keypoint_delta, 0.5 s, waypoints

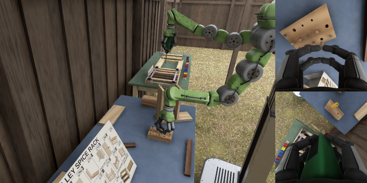R 254 331 1530, -6 100 1, -92 -5 -40, 18, tips 19 -16 145, 18 18 145, -18 18 145, -18 -18 145. L 174 717 917, -14 98 -15, 72 0 -69, 3, tips 19 10 130, 18 -9 130, -18 -5 130, -18 7 130. Base. Camera 790, 1 43 90, 100 -3 0

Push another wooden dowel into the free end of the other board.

R501499500485499494512500506t499529484i500458474m501458474r501541475 L506402547481498507496498507t500497499i500505497m500504498r500496498 B500500500
